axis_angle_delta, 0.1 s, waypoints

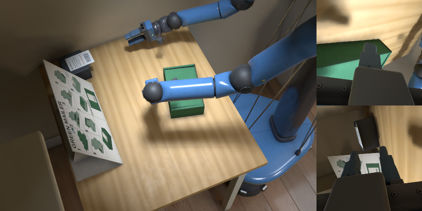R 656 -290 86, 96 10 -26, -26 -3 -97, 36. L 586 18 110, -8 -56 -82, 10 -83 56, 0. Base. Camera 673 890 1468, -6 -51 -86, -99 16 -3

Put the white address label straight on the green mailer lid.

right position: 0.3 -0.2 -0.3; rotation: -0.45 0.48 0.75 0.2
left position: 0.2 -0.2 -0.2; rotation: 0.33 0.55 -0.77 0.4
base: 4.3 -4.4 4.9
